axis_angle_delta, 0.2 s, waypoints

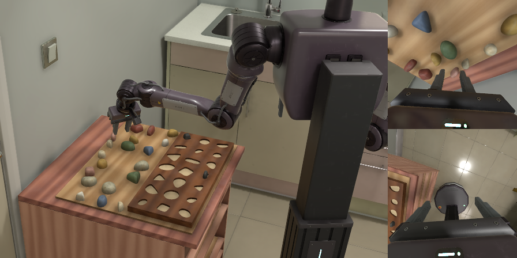R 373 -44 983, 0 0 -100, 0 -100 0, 110. L 436 599 879, 33 14 -93, -39 92 0, 37. Base. Camera -1308 551 1915, 85 -11 -51, -10 -99 5

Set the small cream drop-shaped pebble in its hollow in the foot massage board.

right position: 0.0 0.0 0.0
left position: -0.4 3.5 -0.5; rotation: 0.37 -0.85 0.37 4.0
base: 0.0 0.0 0.0
